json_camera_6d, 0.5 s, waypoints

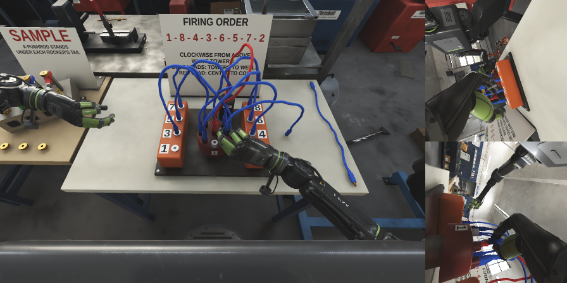R 35 -22 509, -56 -65 52, -72 7 -69, 7, tips 6 37 122, 20 56 124, 6 61 126, -10 43 56, -22 42 51. L -339 -90 565, 67 -20 72, -64 -65 42, 40, tips 15 -19 125, 24 -74 125, 6 -74 126, -10 -40 66, -22 -40 59. Base. Head 0 57. Camera 1427, 0 -54 -84
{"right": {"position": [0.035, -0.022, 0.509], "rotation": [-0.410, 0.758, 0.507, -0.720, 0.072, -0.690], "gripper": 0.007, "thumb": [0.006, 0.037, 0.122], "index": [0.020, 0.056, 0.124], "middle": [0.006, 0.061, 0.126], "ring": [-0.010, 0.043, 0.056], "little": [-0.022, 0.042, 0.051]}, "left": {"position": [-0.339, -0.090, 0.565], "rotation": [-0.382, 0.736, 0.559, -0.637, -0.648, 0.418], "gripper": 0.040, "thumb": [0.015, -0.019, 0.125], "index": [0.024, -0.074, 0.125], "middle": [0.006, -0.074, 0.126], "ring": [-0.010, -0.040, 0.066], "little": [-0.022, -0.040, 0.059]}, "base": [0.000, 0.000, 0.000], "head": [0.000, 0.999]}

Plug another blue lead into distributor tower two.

{"right": {"position": [0.037, -0.022, 0.510], "rotation": [-0.195, 0.749, 0.633, -0.822, 0.228, -0.522], "gripper": 0.000, "thumb": [0.021, 0.079, 0.097], "index": [0.020, 0.037, 0.115], "middle": [0.005, 0.032, 0.109], "ring": [-0.010, 0.043, 0.056], "little": [-0.021, 0.042, 0.051]}, "left": {"position": [-0.339, -0.090, 0.564], "rotation": [-0.382, 0.736, 0.559, -0.637, -0.648, 0.418], "gripper": 0.040, "thumb": [0.015, -0.019, 0.125], "index": [0.024, -0.075, 0.125], "middle": [0.006, -0.074, 0.126], "ring": [-0.011, -0.040, 0.066], "little": [-0.022, -0.040, 0.059]}, "base": [0.000, 0.000, 0.000], "head": [0.000, 0.999]}
